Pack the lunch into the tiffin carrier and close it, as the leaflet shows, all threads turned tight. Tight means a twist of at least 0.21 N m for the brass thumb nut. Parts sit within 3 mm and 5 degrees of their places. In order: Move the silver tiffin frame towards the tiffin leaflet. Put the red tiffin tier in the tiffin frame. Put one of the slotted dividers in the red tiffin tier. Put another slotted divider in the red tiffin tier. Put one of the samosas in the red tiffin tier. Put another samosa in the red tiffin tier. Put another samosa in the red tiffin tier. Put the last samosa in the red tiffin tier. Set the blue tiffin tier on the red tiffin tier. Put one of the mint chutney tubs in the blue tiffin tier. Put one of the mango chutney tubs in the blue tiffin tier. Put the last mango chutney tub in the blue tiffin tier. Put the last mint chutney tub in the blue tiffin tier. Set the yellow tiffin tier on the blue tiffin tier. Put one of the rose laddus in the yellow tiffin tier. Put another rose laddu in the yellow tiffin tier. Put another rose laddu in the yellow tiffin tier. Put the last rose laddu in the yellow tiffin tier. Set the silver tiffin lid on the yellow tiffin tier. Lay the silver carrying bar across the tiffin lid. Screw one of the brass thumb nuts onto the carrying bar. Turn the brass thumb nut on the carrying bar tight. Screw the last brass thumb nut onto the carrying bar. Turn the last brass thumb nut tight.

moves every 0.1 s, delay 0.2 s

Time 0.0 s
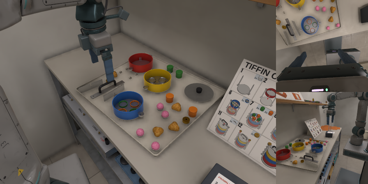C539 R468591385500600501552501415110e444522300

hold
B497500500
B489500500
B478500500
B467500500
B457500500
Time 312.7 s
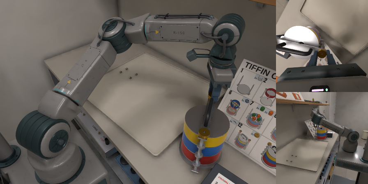C539 R557621384500600501507499600030e477578417

hold
R500500501
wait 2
R500500501500500500510
R500500501500500500505
hold
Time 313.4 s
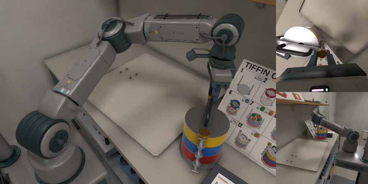C539 R557621384501600501508499600029e477578417

hold
R500500499500488500500
R500500499500468500500e498493497
R500500500500453500500
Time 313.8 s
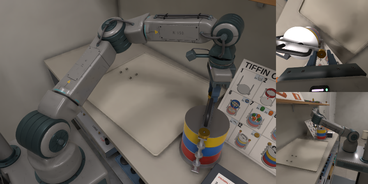C539 R557621384501600501506499600034e477578417

R500500500500448500500e496487495
R500499500500447499500
R499500499500448499500e495486494
R499500500500448500500
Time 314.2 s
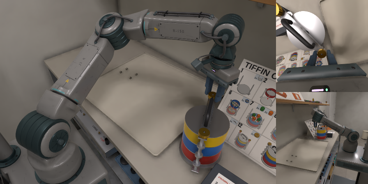C539 R557621384500600501441499581034e476574415

R500500500499447500500
R501500500500447499500e496485492
R500500500500448499500
R500500499500448500500
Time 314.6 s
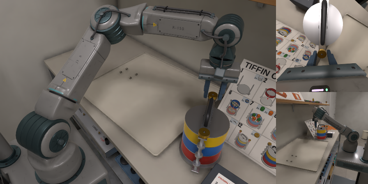C539 R557621384500600501401500516034e474567412

R500499500500447500500e497485488
R500499500500447499500
R500500500500448499500
R500500499500448500500e498486487
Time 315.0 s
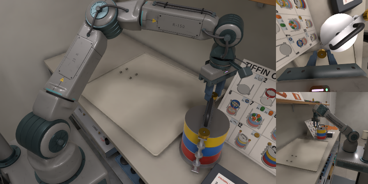C539 R557621384501600501419501441034e472560407

R500500499500448500500
R500500501499459500500
R500499500500480499500
R500500500500495500493
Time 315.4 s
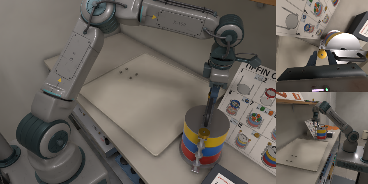C539 R557621384500600501482501402034e471554401

hold
R500500500500500500493
hold
R500500500500509500500e500505505
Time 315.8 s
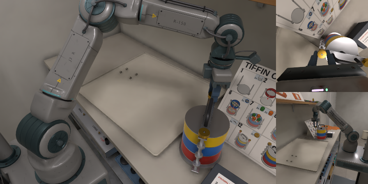C539 R557621384500600501492501400030e471552400

R500500500500525500500
R500500500500537500504
R500500500500540500500e502512512
R500500500500531500504
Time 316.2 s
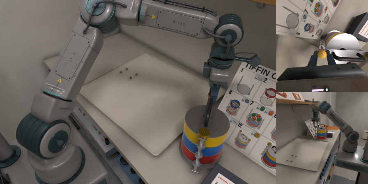C539 R557621384501600501469501405029e471554401

R500500500501515500500
R500500500501505500504
hold
hold
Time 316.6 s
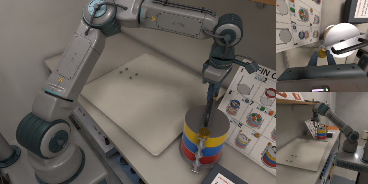C539 R557621384501600501438501421029e472557405

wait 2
R500500500500510500500
R500500500500518500500
R500500500500514500500
hold
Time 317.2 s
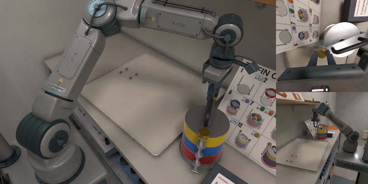C539 R557621384501600501434501425030e472557405

hold
R500500500500501500510
R500500500500501500505
hold
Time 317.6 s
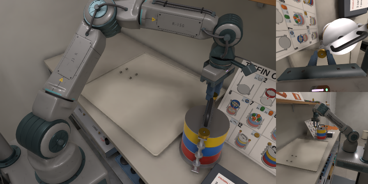C539 R557621384501600501425501434029e472558406

hold
R500500500500503500500
R500500500500520500500e502508506
R500500500500534500500
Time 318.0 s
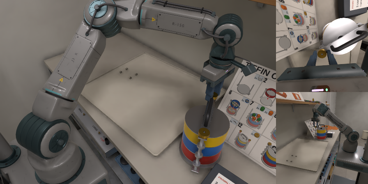C539 R557621384501600501425501434034e472558406

R500501500500526500500
R500500500500510500466
hold
hold
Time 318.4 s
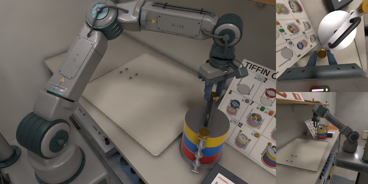C539 R557621384501600501407501463034e472561408

R500500500
R500500500500501500500
R500500500500509500500
R500500500500517500500e503507505
R500500500501515500500
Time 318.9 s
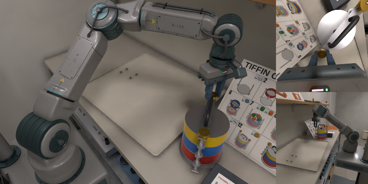C539 R557621384501600501406501465027e472562408

hold
R500500500500503500500
hold
R500500500500502500510
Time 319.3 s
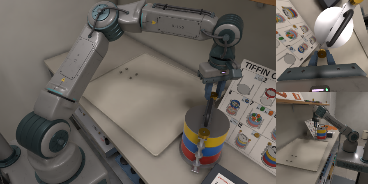C539 R557621384501600501402501479027e473563410

R500500500500502500507
hold
hold
R500499500
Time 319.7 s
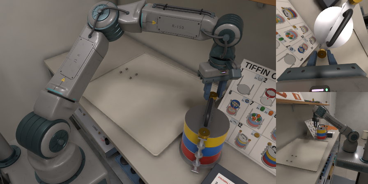C539 R557621384501600501402501481034e473563410

R500492500
R499484498
R493476487
R485471481500497500500
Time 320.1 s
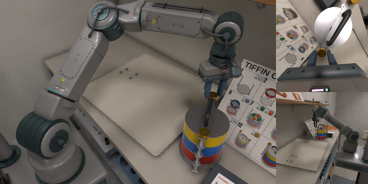C539 R557619384501600501402501481034e473563409

R470473496500488500500e473479498
R458478518500479500536e455479506
R455483535500475500500e449481508
R459486539500475500500e451484505
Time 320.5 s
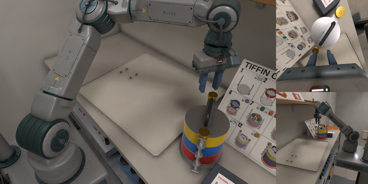C539 R548608381501600501405501470034e467555407

R468490534500479501500
R476493526499485501500
R485496516500491500500
R492498509500494500500
